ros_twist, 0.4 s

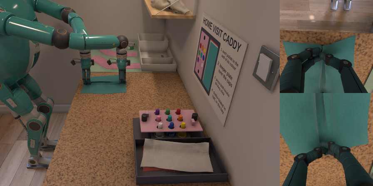R 653 -200 796, 0 1 -100, 3 100 1, 0, tips 0 -5 140, 12 -7 142, -12 7 144. L 458 -196 796, 1 -1 -100, 3 100 -1, 0, tips 0 -8 138, 12 -23 145, -12 -18 144. Base. Camera 663 -1346 1411, 7 85 -52, 100 -7 3

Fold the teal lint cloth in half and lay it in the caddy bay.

right_twist: {linear: {x: 0.000, y: 0.000, z: 0.000}, angular: {x: 0.00, y: 0.00, z: 0.00}}
right_gripper: {position: 0.000}
right_thumb: {thumb_x: 0.000, thumb_y: 0.003, thumb_z: 0.000}
right_index: {index_x: 0.000, index_y: -0.003, index_z: 0.000}
right_middle: {middle_x: 0.000, middle_y: 0.000, middle_z: 0.000}
left_twist: {linear: {x: 0.000, y: 0.000, z: 0.000}, angular: {x: 0.00, y: 0.00, z: 0.00}}
left_gripper: {position: 0.000}
left_thumb: {thumb_x: 0.000, thumb_y: -0.011, thumb_z: -0.004}
left_index: {index_x: 0.000, index_y: 0.015, index_z: -0.004}
left_middle: {middle_x: 0.000, middle_y: 0.015, middle_z: -0.005}
cmd_vel: {linear: {x: 0.000, y: 0.000}, angular: {z: 0.000}}
